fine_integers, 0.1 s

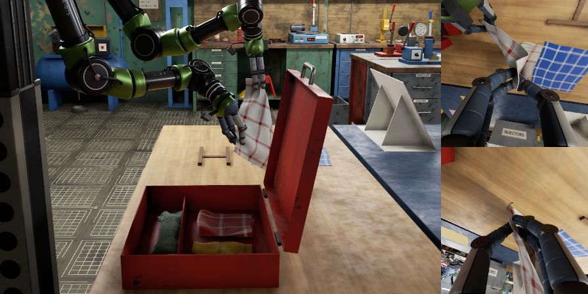R 575 -13 146, 40 0 -91, -56 80 -24, 0, tips 0 -5 146, 12 5 146, -12 5 148. L 637 99 299, 14 -12 -98, 2 99 -11, 0, tips 0 6 146, 12 -4 147, -12 -2 147. Base. Camera 519 -1531 545, 0 96 -27, 100 0 0
57483,-1264,14621,-8776,25973,-1835,0,0,-533,14620,1151,487,14647,-1152,469,14751,63726,9869,29922,255,29987,-1734,0,0,569,14550,1152,-393,14709,-1152,-192,14705,0,0,0

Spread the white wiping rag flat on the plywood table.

58302,-3728,16717,-11226,25801,-1958,0,0,1249,13656,1152,-723,14061,-1151,-1010,14031,63912,10082,30039,102,29901,-2102,0,0,-1135,13704,1151,912,14015,-1151,1165,14017,-2,-17,0
